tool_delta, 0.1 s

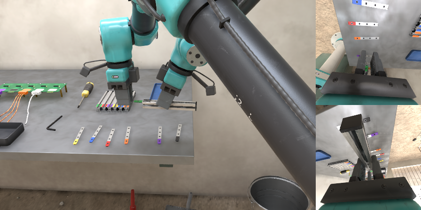R 7 343 756, -41 91 8, -20 0 -98, 20. L -108 344 779, 5 100 -1, 20 0 98, 16. Camera 463, -2 42 91, 100 4 0

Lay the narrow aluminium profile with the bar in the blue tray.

R500500500500500500480 L498500500500500500484
